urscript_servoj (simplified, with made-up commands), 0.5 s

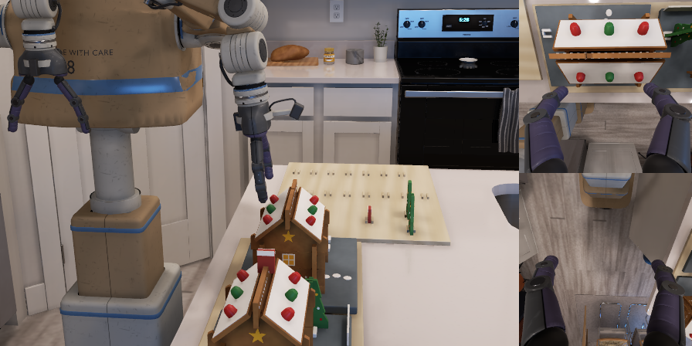R joints 127 -13 -105 79 -73 39 93, 347 7 290, 0 0 -100, 0 100 0, 126, tips 0 -74 146, 0 74 147. L joints 115 -16 116 95 61 24 11, 409 434 206, -1 14 -99, 100 3 0, 106, tips 0 62 146, 0 -61 147. Torso joints 651. Base. Camera 1588 587 604, -94 -13 -30, -13 99 -2
right: servoj([2.2079, -0.2267, -1.8396, 1.3753, -1.2801, 0.6842, 1.6179])
right: rq_move(0)
right: set_thumb([0.000, -0.074, 0.146])
right: set_index([0.000, 0.074, 0.147])
left: servoj([2.0131, -0.2734, 2.0288, 1.6555, 1.0564, 0.4234, 0.1868])
left: rq_move(40)
left: set_thumb([0.000, 0.062, 0.146])
left: set_index([0.000, -0.061, 0.147])
set_torso([0.651])
set_base([0.000, 0.000, 0.0000])

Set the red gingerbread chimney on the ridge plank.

right: servoj([2.2080, -0.2280, -1.8403, 1.3738, -1.2800, 0.6847, 1.6174])
left: servoj([2.1214, -0.2098, 1.9176, 1.8281, 1.0908, 0.4843, 0.2174])
left: rq_move(105)
left: set_thumb([0.000, 0.049, 0.146])
left: set_index([0.000, -0.040, 0.147])
set_base([0.000, 0.000, -0.0001])
